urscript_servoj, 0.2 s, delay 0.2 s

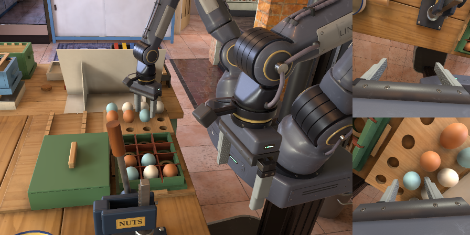R joints 25 27 1 126 -46 26 -19, 331 -326 64, 0 0 -100, 60 -80 0, 58. L joints 4 -3 -2 117 -22 65 3, 327 302 269, 0 0 -100, 0 -100 0, 110. Torso joints 526. Base. Camera 593 659 631, -32 -81 -50, -94 33 6
servoj([0.4426, 0.4718, 0.0145, 2.1928, -0.8110, 0.4555, -0.3381]) # right
rq_move(120) # right
servoj([0.0763, -0.0478, -0.0382, 2.0452, -0.3868, 1.1331, 0.0493]) # left
rq_move(0) # left
set_torso([0.526])
set_base([0.000, 0.000, 0.0000])

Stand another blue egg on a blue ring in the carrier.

servoj([0.4433, 0.4724, 0.0156, 2.1916, -0.8093, 0.4573, -0.3401]) # right
rq_move(171) # right
set_base([0.000, 0.000, 0.0001])
